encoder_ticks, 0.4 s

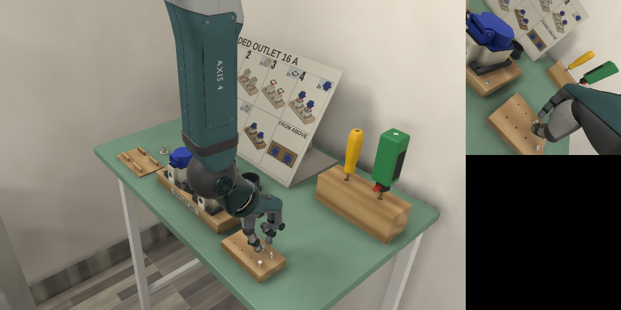R joints 84 70 109 -37 -11, 119 -485 42, -12 -4 -99, 26 -97 1, 6, tips 15 32 124, 16 62 125, 6 44 74. Torso joints 838. Base. Camera -371 -174 608, 75 -38 -54, -44 -90 1
3004,2842,3292,1627,1918,6,15,32,124,16,62,125,6,44,74,838,0,0,2048

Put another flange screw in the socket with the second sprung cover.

3004,2853,3283,1624,1918,6,15,32,124,16,62,126,6,44,74,838,0,0,2048
